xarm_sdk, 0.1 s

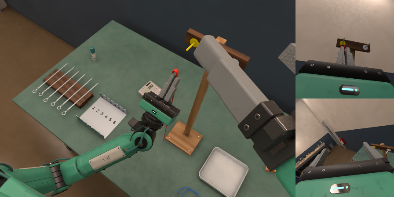R 354 -95 907, 61 79 -7, 72 -59 -37, 110. L 567 55 526, 65 -9 75, -14 -99 0, 5. Camera 169 -83 1070, 47 26 -84, 51 -86 2
right.set_servo_cartesian([354.1, -95.4, 906.8, -101.0, -67.9, -27.4])
right.set_gripper_position(850)
left.set_servo_cartesian([567.2, 54.7, 526.5, 0.1, -41.1, 172.1])
left.set_gripper_position(37)

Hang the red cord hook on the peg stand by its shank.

right.set_servo_cartesian([354.4, -96.2, 906.7, -101.0, -68.0, -27.5])
left.set_servo_cartesian([577.7, 51.3, 564.8, 0.1, -41.3, 171.7])
left.set_gripper_position(2)
